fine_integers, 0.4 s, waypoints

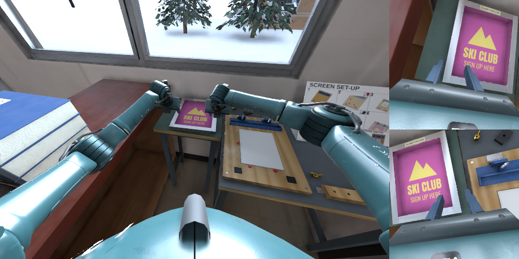R 661 -113 101, 55 -10 -83, -17 -99 0, 50. L 699 116 99, 55 -10 -83, -17 -99 0, 50. Base. Head 0 43. Camera 112 1 506, 73 0 -68, 0 -100 0
66141,-11307,10051,29423,-2523,9071,4992,69913,11633,9891,29459,-2510,8995,5026,0,0,0,4,7502

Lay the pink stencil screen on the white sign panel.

66171,-11358,10006,29439,-2525,9066,4992,69944,11583,9865,29475,-2513,8989,5026,-2,598,34,0,7503
